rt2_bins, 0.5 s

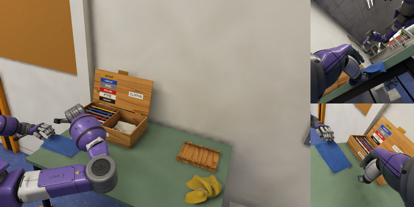R 517 -155 152, 8 4 -100, 89 45 9, 30, tips 15 24 124, 21 69 126, 4 69 125, -13 70 122. L 549 124 16, -1 -91 -40, 1 40 -91, 39, tips 15 -20 124, 21 -74 126, 4 -75 125, -12 -73 121. Base. Camera -161 -771 787, 83 31 -46, 38 -92 6

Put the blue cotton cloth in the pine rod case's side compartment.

0 128 128 128 128 128 128 175 128 128 128 128 128 128 128 128 128 128 128 128 129 130 124 128 128 128 187 128 124 128 128 134 128 128 132 128 128 133 128 128 128 128
